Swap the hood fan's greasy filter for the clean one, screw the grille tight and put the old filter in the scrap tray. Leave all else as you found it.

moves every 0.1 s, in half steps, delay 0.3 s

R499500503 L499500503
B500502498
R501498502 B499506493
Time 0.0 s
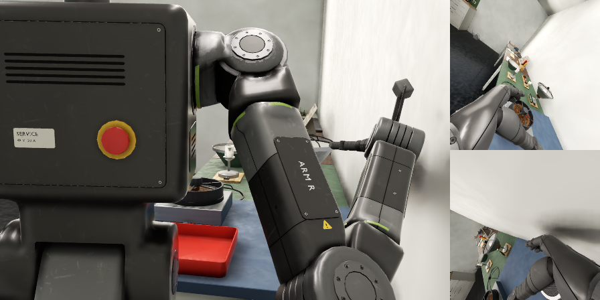C511 R568545463459518589588534534096t515488623i521606624m504606625r487607622l472604602e529562351 L419547543598518501501498400096t515512623i521394624m504394625r487393622l472396602e352561446

B498512485
L496500500 B496518477
B495525469
B495530461
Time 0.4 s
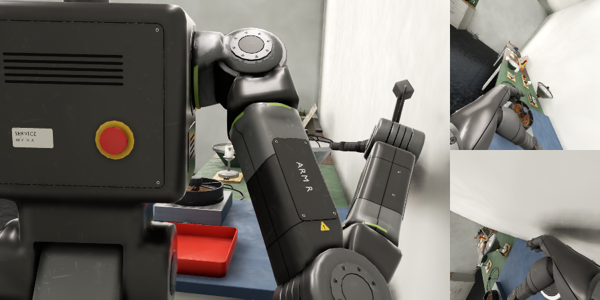C511 R568545461460518590588534533096t515488623i521606624m504606625r487607622l472604602e527562350 L420547544598518499500498400096t515512623i521394624m504394625r487393622l472396602e352561447

B494536455
B493541448
B493546442
B493550436
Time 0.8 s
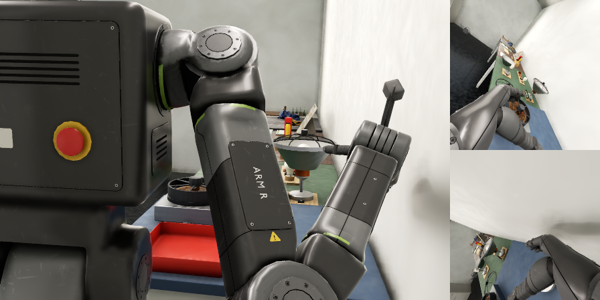C511 R561545448468518593591534524096t515488623i521606624m504606625r487607622l472604602e513562343 L423547544598518490490499401096t515512623i521394624m504394625r487393622l472396602e346561454

B492555431
B492559426
B492562423
B492564419
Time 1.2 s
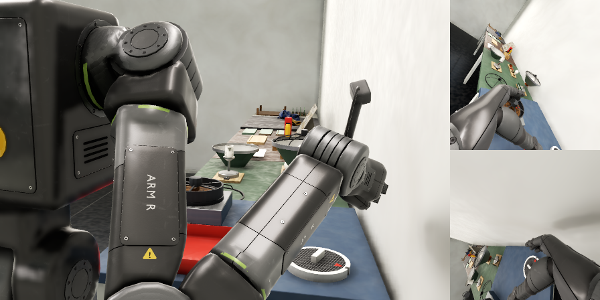C511 R548545426485518597594534508096t515488623i521606624m504606625r487607622l472604602e484562331 L428547545595518473473499404096t515512623i521394624m504394625r487393622l472396602e337561469

B491565417
B491568414
B491569414
B492570412
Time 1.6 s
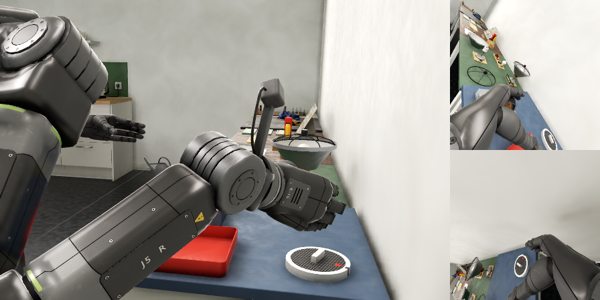C511 R524544403507518598593534487096t515488623i521606624m504606625r487607622l472604602e441562325 L434547545586518452452499412096t515512623i521394624m504394625r487393622l472396602e329561491

B492569413
R502500505 B491569413
B491567416
B491565418
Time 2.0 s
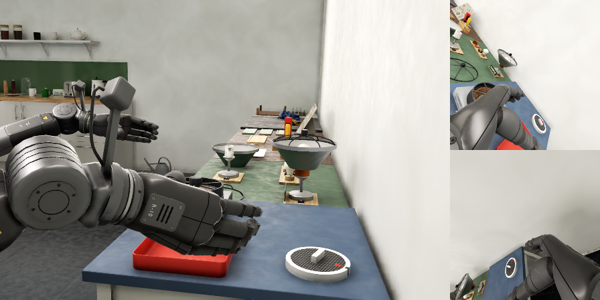C511 R493545383532518593587534464096t515488623i521606624m504606625r487607622l472604602e394562328 L441547544571518432431499427096t515512623i521394624m504394625r487393622l472396602e326561517

B492563421
B492561423
B492557429
B492552434
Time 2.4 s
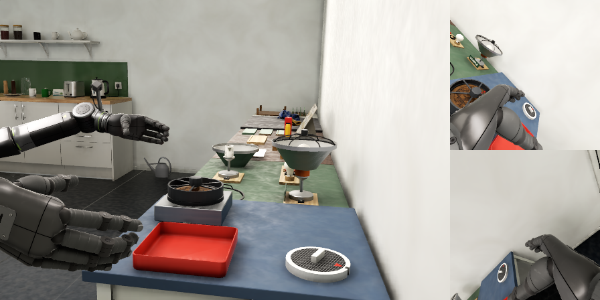C511 R458545372553518583576534444096t515488623i521606624m504606625r487607622l472604602e349563343 L447547541553518417416499446096t515512623i521394624m504394625r487393622l472396602e329561543

B493548439
B494543445
B494538452
B494533458
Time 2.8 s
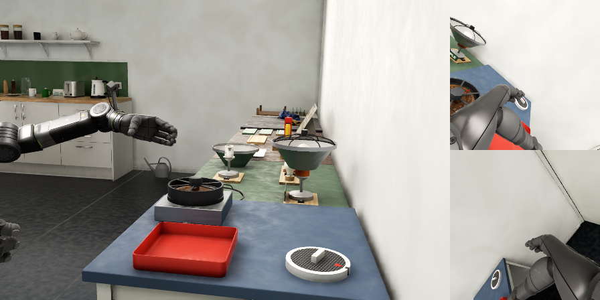C511 R428544370569518570562534430096t515488623i521606624m504606625r487607622l472604602e314563364 L452547537535518408407499464096t515512623i521394624m504394625r487393622l472396602e337561564

B495527465
B496521473
B497515481
B498509489
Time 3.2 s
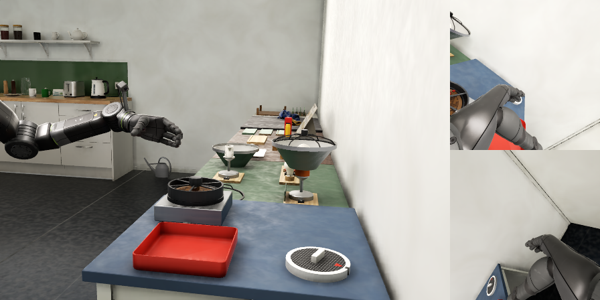C511 R409544372578518560552534422096t515488623i521606624m504606625r487607622l472604602e293563383 L455547534522518404403499477096t515512623i521394624m504394625r487393622l472396602e345561577

B501504496
B505506499
B511512501
B517521500
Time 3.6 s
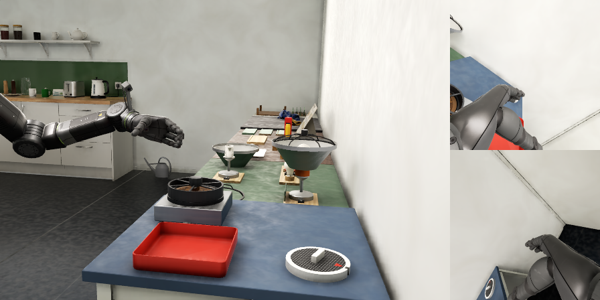C511 R401544373581518556548534419096t515488623i521606624m504606625r487607622l472604602e285562392 L455547533517518403402499482096t515512623i521394624m504394625r487393622l472396602e349561582

B524530500
B530537500
B535543501
B538547500
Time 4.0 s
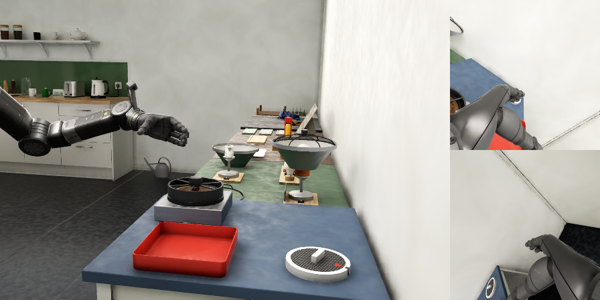C511 R406545378581518556548534420096t515488623i521606624m504606625r487607622l472604602e288563397 L460546538517518403402499482096t515512623i521394624m504394625r487393622l472396602e352561587

B542551500
B544553500
B545554500
B544554500
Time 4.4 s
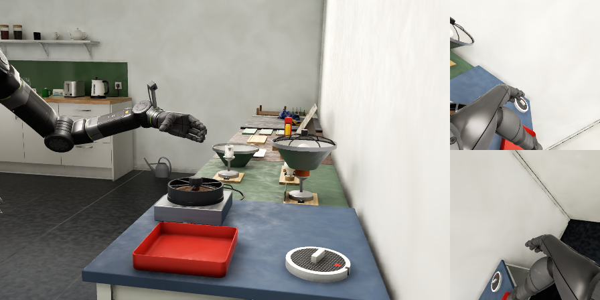C511 R418545400581518556548534420096t515488623i521606624m504606625r487607622l472604602e299563416 L472547560517518403402499482096t515512623i521394624m504394625r487393622l472396602e363561607

B543553500
B541550501
B538546500
B532539500
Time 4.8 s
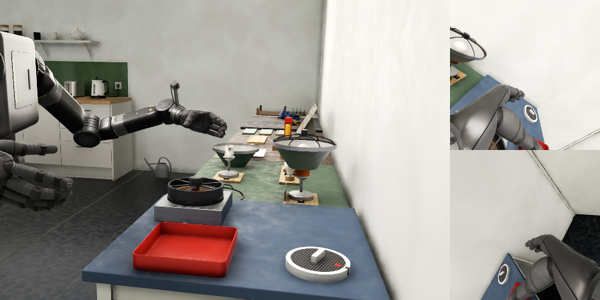C511 R433545425581518556548534419096t515488623i521606624m504606625r487607622l472604602e314562441 L487547585517518403402498482096t515512623i521394624m504394625r487393622l472396602e378561632

B527533500
B521526501
B515518500
B508510500
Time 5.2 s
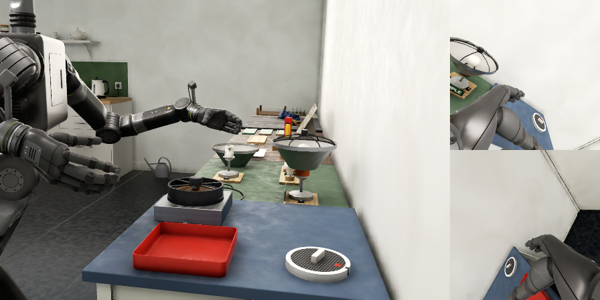C511 R445545447581518556548534419096t515488623i521606624m504606625r487607622l472604602e327562463 L499547607517518403402498482096t515512623i521394624m504394625r487393622l472396602e390561653

hold
hold
hold
hold
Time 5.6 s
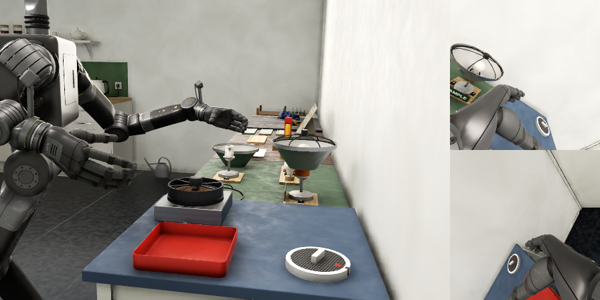C511 R450545454581518556548534419096t515488623i521606624m504606625r487607622l472604602e332562472 L503547614517518403402498482096t515512623i521394624m504394625r487393622l472396602e396561663

hold
hold
L496508493509498508500t500495501i500505501m500506500r500506500l500504502
L488514479521498517500t500489501i500511501m500511500r500511500l500508504
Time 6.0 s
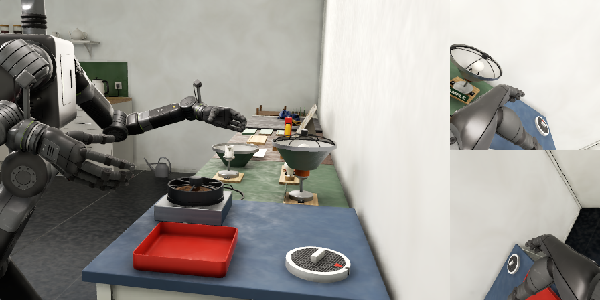C511 R449545453581518556549534420096t515488623i521606624m504606625r487607622l472604602e332562472 L502547613518518403402499482096t515512623i521394624m504394625r487393622l472396602e395561663

L477522463537494527500t500489501i500512501m500512500r500512500l500508504
L470528454545490535500t500487500i500512500m500512500r500512500
L467534451550486538500t500488500i500511500m500512500r500512500l501506503e527464515
L467536451553484539500t500488500i500511500m500512500r500512500l501510503e546476493
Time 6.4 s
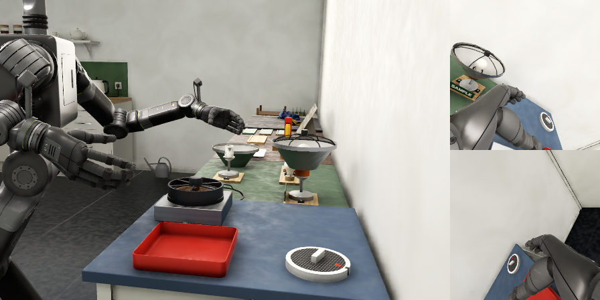C511 R449545453581518556549534420096t515488623i521606624m504606625r487607622l472604602e332562472 L501549611517528406402493480087t515504624i521403626m504402625r487401622l472401605e395558665

L469538449554480537500t500491500i500504500m500503500r500506500l500510502
L471538448554476535500t500499500m500501500r500501500l500504501
L471540448555474532500t500498500i500502500m500501500r500502500l500503500
L471542448556474530500t501486498i500509499m500506499r500502500
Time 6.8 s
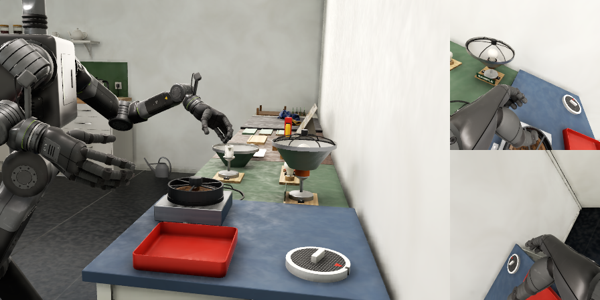C511 R449545453581518556549534420096t515488623i521606624m504606625r487607622l472604602e332562472 L494558602513562423409478466058t515490624i521417626m504417625r488416622l473411609e400551669

L471542448556472528500t500499500i500502500m500502500l500501500e591470426
L470546446555470526500m500501500l500501500e597450423
L474550453556470522500e592438420
L476552459553472518500i500499500e581442413
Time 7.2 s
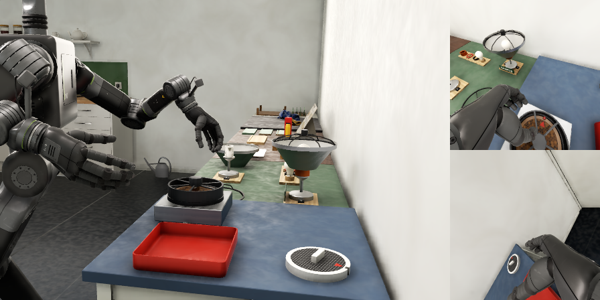C511 R449545453581518556549534420096t515488623i521606624m504606625r487607622l472604602e332563472 L487567592509588453422477442045t516481624i521422625m504419625r488418622l473416609e415548660

L484542473543476513500e561452420
L492532486531484508500e537468442
L497516497516492504500e518482470
hold
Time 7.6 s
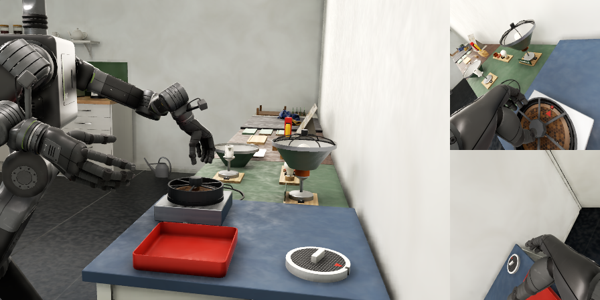C511 R449545453581518556548534420096t515488623i521606624m504606625r487607622l472604602e332562472 L482577584502599490438493422053t515487624i521419626m504419625r488419622l473417609e432538644

hold
L501500502
hold
L499508496
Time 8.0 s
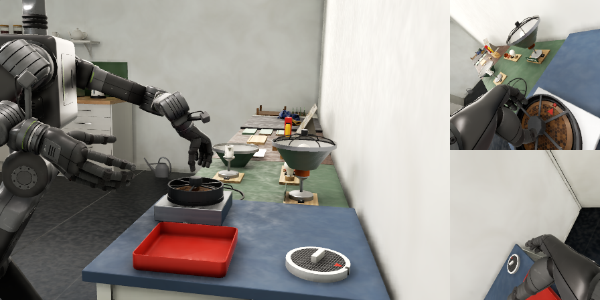C511 R449545453581518556549534420096t515488623i521606624m504606625r487607622l472604602e332563472 L481580584500600500443500418053t515487624i521419626m504419625r488419622l473417609e438533636

L493520490e504494493
L488530489e508486491
L491534492e509484493
L495536495e507488494
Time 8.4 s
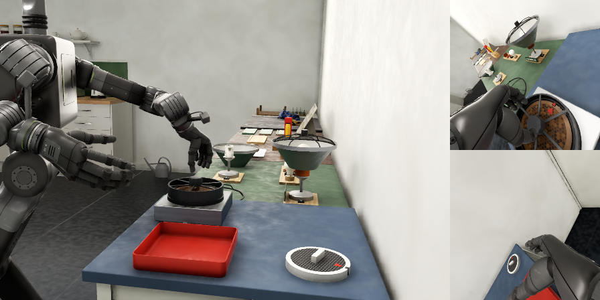C511 R449545453581518556549534420096t515488623i521606624m504606625r487607622l472604602e332563472 L481581583500600500443500418053t515487624i521419626m504419625r488419622l473417609e438534636

L498532499e503496495
L500524500e503496495
Le501498498
hold
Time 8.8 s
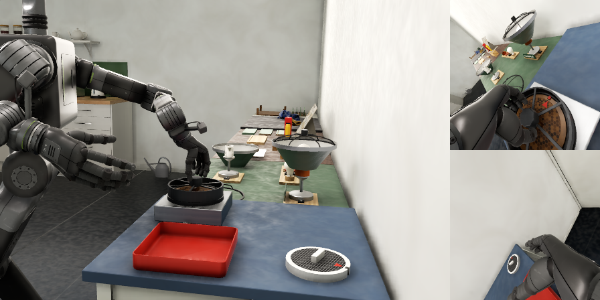C511 R449545453581518556549534420096t515488623i521606624m504606625r487607622l472604602e332563472 L479588581500600500443500418053t515487624i521419626m504419625r488419622l473417609e439531634

hold
Lt500495500i500505500m500505500r500505500l500504500
hold
Lt500495500i500505500m500505500r500505500l500504500
Lt500496500i500505500m500505500r500505500l500504500
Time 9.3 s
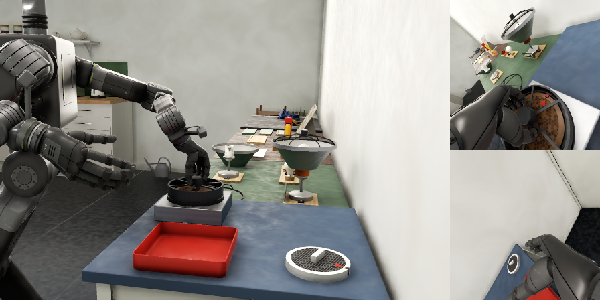C511 R449545453581518556549534420096t515488623i521606624m504606625r487607622l472604602e332562472 L479590581500600500443500418053t515487624i521419626m504419625r488419622l473417609e439531634

Lt500496500i500505500m500505500r500505500l500504500
Lt500496500i500506500m500500501r500505500l500504500
Lt500496500i500506500m500499500r500505500l500504500
Lt500496500i500501500r500505500l500504500
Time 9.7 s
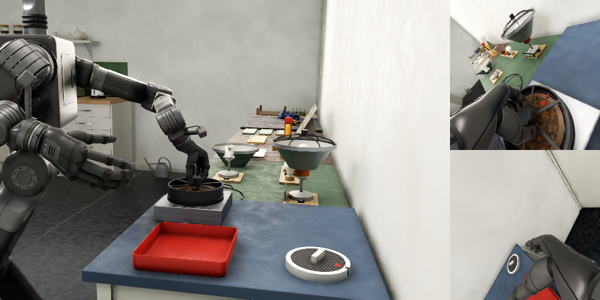C511 R449545453581518556549534420096t515488623i521606624m504606625r487607622l472604602e332562472 L479590581500600500443500418042t515482625i521425626m504425625r488425622l473422609e439531634

Lt500494499i500505499m500503499r500504500l500506500
Lt501481495i499512497m500507498
Lt503469489i499519494m500511497
Lt503467488i499521494m500511497
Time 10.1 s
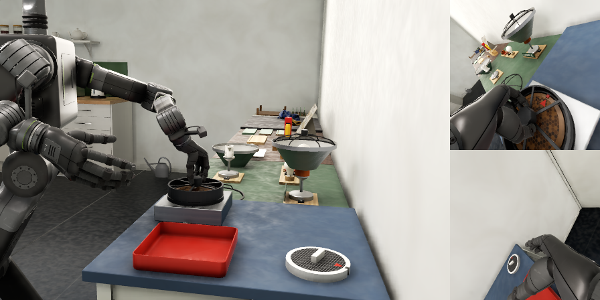C511 R449545453581518556549534420096t515488623i521606624m504606625r487607622l472604602e332562472 L479590581500600500443500418037t515478625i521428626m504425626r488431622l473427609e439531634

Lt503467488i499522494m501512497r500501500l500501500
Lt503468488
Li499522493r500501500l500501500
hold
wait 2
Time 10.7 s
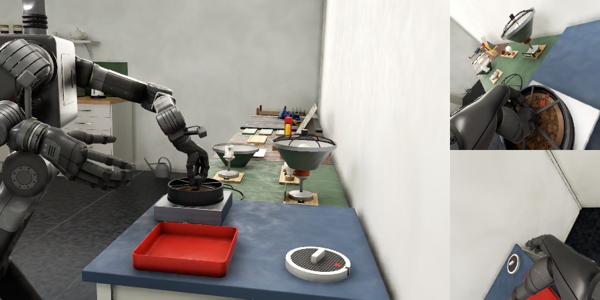C511 R449545453581518556549534420096t515488623i521606624m504606625r487607622l472604602e332562472 L479590581500600500443500418032t516475624i521429626m504426625r488435622l472433609e439531634

hold
L500498506
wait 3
L501498504500486500500e505494488
L502498506500468500500e512486476
L502498506501444502500e518476460
L500498508501426502500e521468450
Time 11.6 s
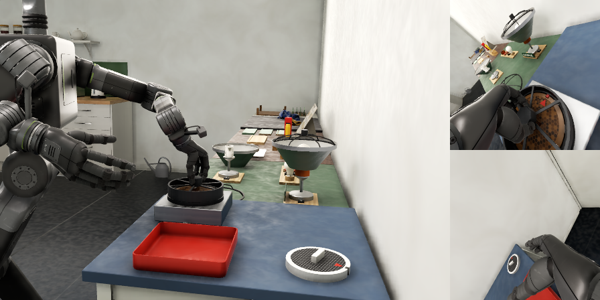C511 R449545453581518556549534420096t515488623i521606624m504606625r487607622l472604602e332562472 L479590581500600500443500418032t516475624i521430626m504427625r488435622l472433609e439531634

L498498509501406502500i498519494r500505498e522462440
L494498510500394500500t510467487e522456438
L494498508500386500500e515464444
L496498507500386500500t507466487r500502500e506490457
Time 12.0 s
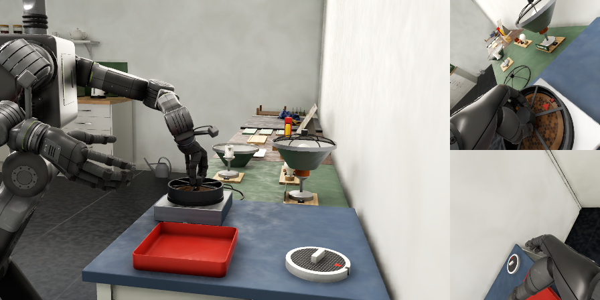C511 R449545453581518556548534420096t515488623i521606624m504606625r487607622l472604602e332562472 L480590581500600499472499404032t511476624i522431625m505426625r488434622l472433609e442526627

L497498505500386500500
L497498505500388500500t502467488i499521494r500499501
L495498504498388501500r500497501
L495498504498390501500e501498518
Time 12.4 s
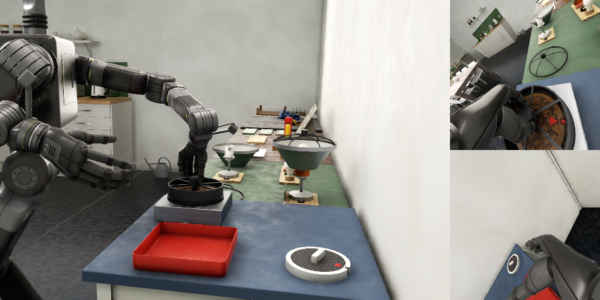C511 R449545453581518556549534420096t515488623i521606624m504606625r487607622l472604602e332562473 L479590582501600500544500410032t517476624i521430625m504427625r487438620l472433609e445520617

L494498502500390500500t501467488m500511497r500499500
L494498500500388500500r500502499
L496500499500386500500e483512580
L496500499498388501500
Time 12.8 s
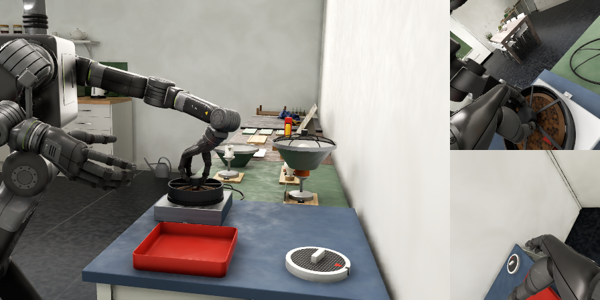C511 R450545453581518556549534420096t515488623i521606624m504606625r487607622l472604602e332562472 L479590583500600500594500467032t517476624i521430626m504428625r487436622l472433609e444524617

L495500497499388498500
L497500497499388498500e454524609
L499500496499388498500
L501500496498390499500
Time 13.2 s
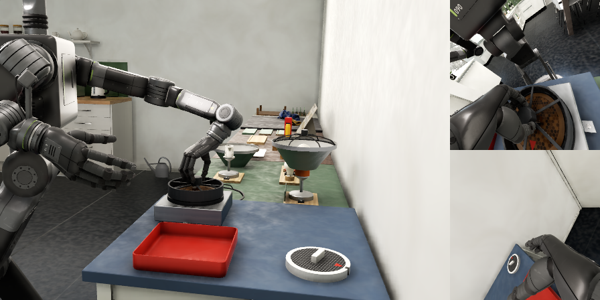C511 R449545453581518556549534420096t515488623i521606624m504606625r487607622l472604602e332562472 L478590583500600501591500542032t517476624i521430626m504427625r487437621l472433609e442525631

L501498496498400499500t500467488r500501500
L503498495500418500500t500475492i500516496m501508498
L503500497500454500500t500491498i500505499m500503499
Lt501500500i500499500m500499500r500499500l500499500
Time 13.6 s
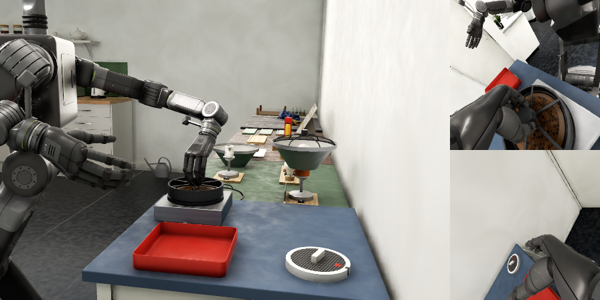C511 R449545453581518556549534420096t515488623i521606624m504606625r487607622l472604602e332562472 L477590583500600501536499593032t517476624i521430626m504428625r487437621l472433609e432528652

L504500499500504500500t501501500i499498500r500498500l500498500
L502500501500514500500t500501500i499498500m500498500r500497500l500497500
L502500501500534500500t500501500i500497500m500497500r500497500l500497500
L503500503500558500500t499505500i500495500m500494500r500492500l500493500
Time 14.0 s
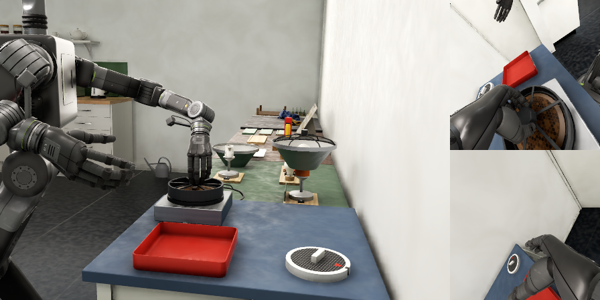C511 R449545453581518556549534420096t515488623i521606624m504606625r487607622l472604602e332562472 L477590582500600500500500600035t517478624i521429626m504427625r487438621l472433609e427527660

L503500503500588500500t498510500i500491500m500491500r500485501l500487500
L504500505500608500500i500493500m500494500r500488501
L503498503500618500500t498504500i500496500m500498500r500491500
L503498503502620499500t499500500m500501500
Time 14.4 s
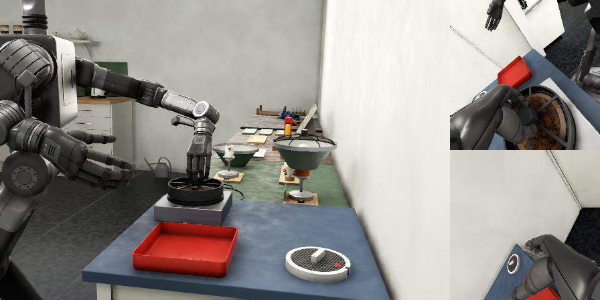C511 R449545453581518556549534420096t515488623i521606624m504606625r487607622l472604602e332562472 L477590582500600500521500598041t518481625i521425626m504423626r487433621l472428609e430528655

L503498503502622499500
L504500505502622499500
L503500503502622499500
L505498503502622499500
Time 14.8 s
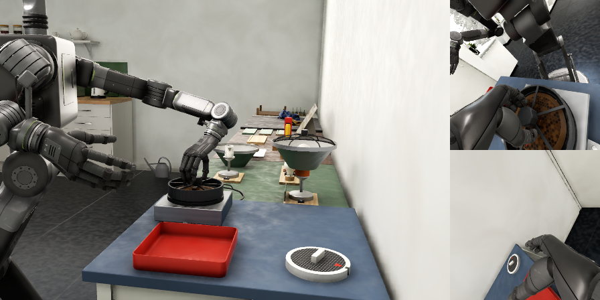C511 R449545453581518556548534420096t515488623i521606624m504606625r487607622l472604602e332562472 L478590582501600499583500556055t515488625i521419626m504418626r487420621l472417609e440526636

L505498503502620499500
L505498503502622499500
L502500501502620499500e503486495
L502498499502620499500
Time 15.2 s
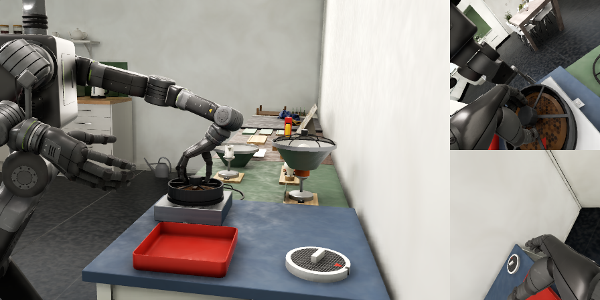C511 R449545453581518556549534420096t515488623i521606624m504606625r487607622l472604602e332562472 L478590582501600499597499477054t515488625i521419626m504419626r487419621l472417609e444523619

L502500499502620499500
L502498499502620499500e505452526
L499500498500618500500
L499498498501618502500e497462549
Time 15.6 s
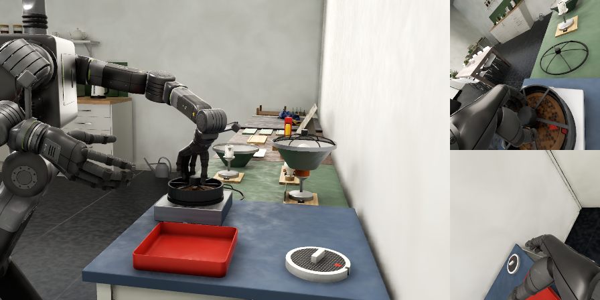C511 R449545453581518556549534420096t515488623i521606624m504606625r487607622l472604602e332562472 L479590582500600499548499412054t515488625i521419626m504419626r487419621l472417609e445519617

L499500498501620502500
L498500499500620500500
L498498499498618501500e479476581
L496498499498614501500t500497500i500503500m500503500r500503500l500502500
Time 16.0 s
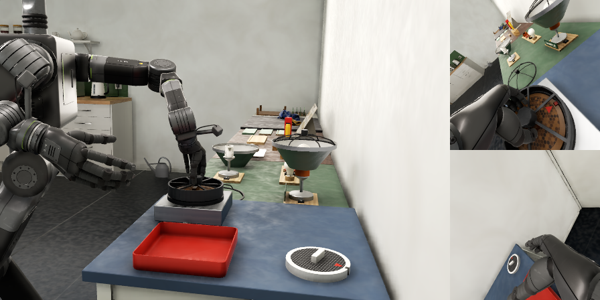C511 R449545453581518556549534420096t515488623i521606624m504606625r487607622l472604602e332562473 L479590581500600500467500405054t515488625i521419626m504419626r487419621l472417609e446510624

L496498501500600500500t500495500i500502500m500501500r500504500l500504500
L499498502500580500500t500484498i500508499m501504499l500503500
L501500502500544500500t500499500i500501500m500501500
L502500501498516501500t500490498i500507499m500505499
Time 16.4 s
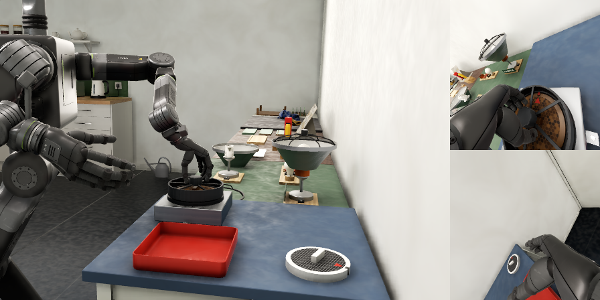C511 R449545453581518556549534420096t515488623i521606624m504606625r487607622l472604602e332563472 L479590581500600500409500459053t515487625i521419626m504419626r487420621l472417609e442505639

Lt499505500i500499500m500501500
Lt499502500i500503500m500502500r500502500l500502500
Li500504500m500504500r500505500l500504500
L501500504500500500500t500501500
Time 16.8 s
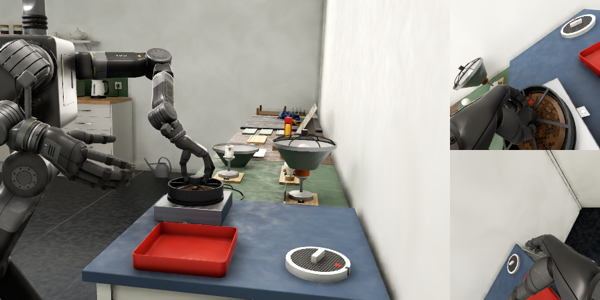C511 R449545453581518556549534420096t515488623i521606624m504606625r487607622l472604602e332563472 L478590581500600500400500495041t516480624i521424625m504423625r487423621l472420609e439501647

Li500505500m500504500r500505500l500504500
Li501500500m500504500r500504500l500504500
Li500499500m500504500r500504500l500504500
Lt500494500i500504500m500501500r500505500l500506500
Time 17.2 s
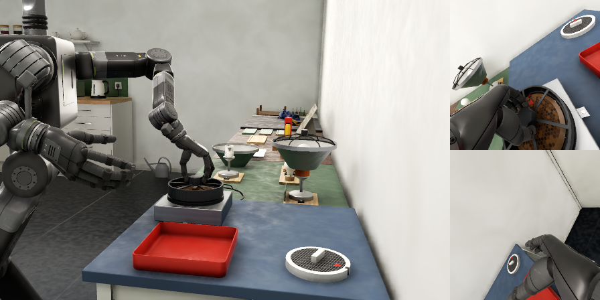C511 R449545453581518556549534420096t515488623i521606624m504606625r487607622l472604602e332563472 L478590581500600500400500495039t515482624i521429625m504427625r487427621l472424609e439501647

Lt501480497i499511498m500504499
Lt502475494i500514496m500506498
hold
L501500502500496500500t502476494i499516496m501510498r500503500l500503500
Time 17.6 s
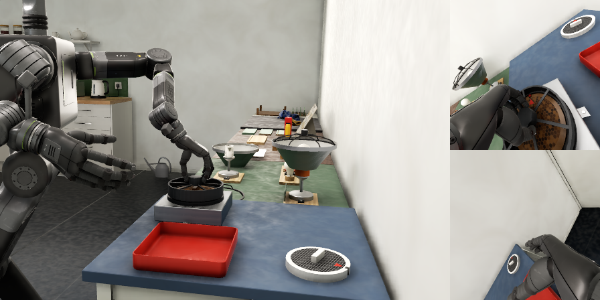C511 R449545453581518556549534420096t515488623i521606624m504606625r487607622l472604602e332563472 L478590581500600500400500495037t515481624i521429625m504429625r487432621l472429609e439501647

L502498501500472500500i499516496m501510497
L502498501500444500500
L505500503500412500500t503474493i499516496
L505500503500392500500
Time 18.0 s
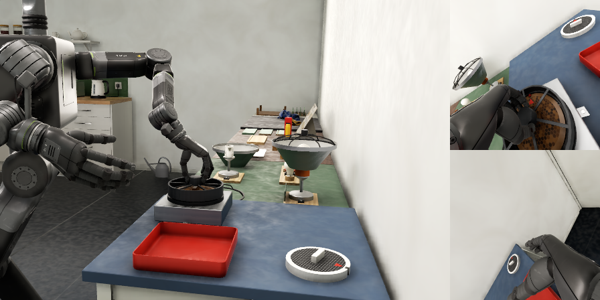C511 R449545453581518556549534420096t515488623i521606624m504606625r487607622l472604602e332563472 L478590581500600500400500495033t515478624i521430625m504428625r487435621l472432609e439501647

L504498505500382500500t503471491i499518495m500511497
L504498505500380500500t504467489i499519494
L502500506500380500500t504466488i499521493m500512496
L502500506500380500500e508534433
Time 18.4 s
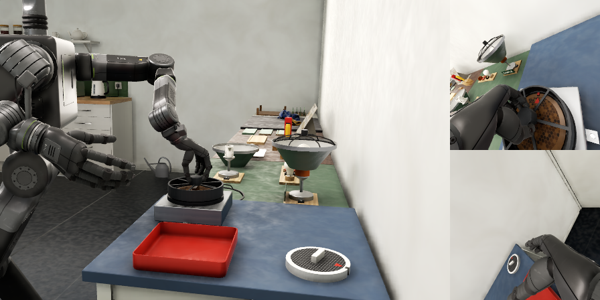C511 R449545453581518556549534420096t515488623i521606624m504606625r487607622l472604602e332563472 L479589581500600500417500444033t514478624i521431626m504429625r487437621l472434609e443507637

L500500506500380500500e507508438
L499498504500378500500
L499498504500378500500e496536466
L497498505498378501500
